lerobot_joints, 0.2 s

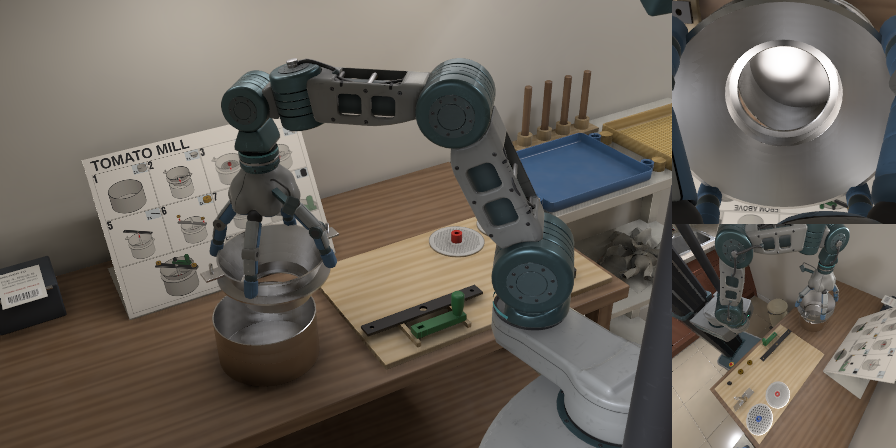R joints 6 -40 18 81 1 81 -1, 561 206 190, 0 -1 -100, 83 55 -1, 160, tips 0 -95 155, 96 0 156, 0 96 156, -96 0 156. Torso joints 553. Camera -303 773 861, 66 -54 -52, -66 -75 -6
{"j1.pos": 6.3, "j2.pos": -40.2, "j3.pos": 18.2, "j4.pos": 81.2, "j5.pos": 1.0, "j6.pos": 80.9, "j7.pos": -0.7, "grip.pos": 100, "thumb_x.pos": 0.0, "thumb_y.pos": -95.5, "thumb_z.pos": 155.3, "index_x.pos": 95.6, "index_y.pos": 0.0, "index_z.pos": 155.9, "middle_x.pos": 0.0, "middle_y.pos": 95.6, "middle_z.pos": 155.7, "ring_x.pos": -95.7, "ring_y.pos": 0.0, "ring_z.pos": 155.6, "t1.pos": 553.0}

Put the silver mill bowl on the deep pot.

{"j1.pos": 3.9, "j2.pos": -39.9, "j3.pos": 20.3, "j4.pos": 80.0, "j5.pos": 0.5, "j6.pos": 79.8, "j7.pos": 1.6, "grip.pos": 98, "thumb_x.pos": 0.0, "thumb_y.pos": -77.7, "thumb_z.pos": 160.8, "index_x.pos": 61.3, "index_y.pos": 0.0, "index_z.pos": 164.0, "middle_x.pos": 0.0, "middle_y.pos": 61.9, "middle_z.pos": 163.7, "ring_x.pos": -60.7, "ring_y.pos": 0.0, "ring_z.pos": 163.7, "t1.pos": 553.1}
